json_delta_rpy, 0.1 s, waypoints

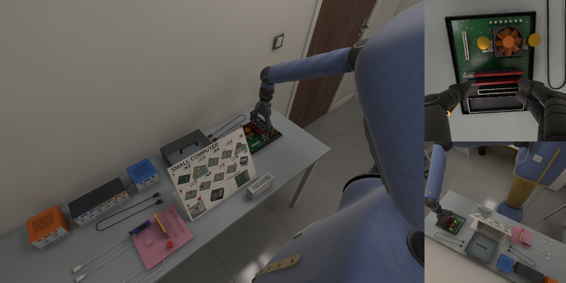R 739 -681 68, 1 0 -100, 98 -20 1, 95, tips 0 -62 177, 15 56 177, -15 55 178. Base. Camera 135 196 1065, 52 -42 -74, -65 -76 -3

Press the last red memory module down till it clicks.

{"arm": {"position": {"x": -1.9, "y": -0.7, "z": -13.8}, "rotation": {"roll": 0.2, "pitch": 0.3, "yaw": 0.4}, "grip": 0.51, "thumb": {"thumb_x": 0.0, "thumb_y": 12.1, "thumb_z": 0.2}, "index": {"index_x": 0.0, "index_y": -5.9, "index_z": 0.9}, "middle": {"middle_x": 0.0, "middle_y": -4.9, "middle_z": 0.0}}}
